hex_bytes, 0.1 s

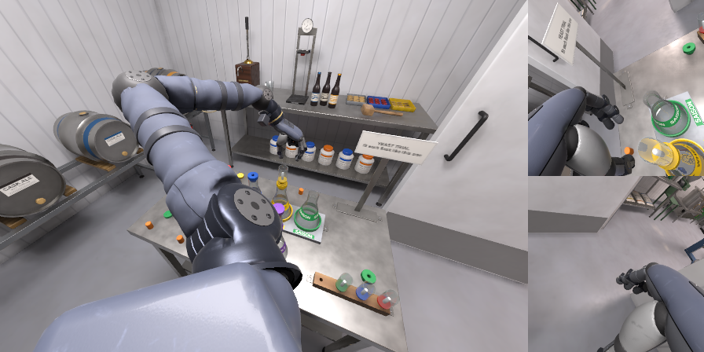R 471 250 -39, 0 100 0, 96 0 27, 96, tips 15 -12 123, 21 106 124, 4 106 125, -13 107 122, -28 104 102. L 94 368 537, 0 100 0, -99 0 12, 42, tips 15 -18 125, 23 -75 126, 6 -76 125, -10 -40 66, -21 -39 60. Head 75 41. Camera 694, 0 65 76, 100 0 0

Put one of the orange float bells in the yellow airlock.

8008008008008008000008008008008008008008008008008008008008008008007407548667FE8007AB910800800800800800800800800800800800800800800800800800
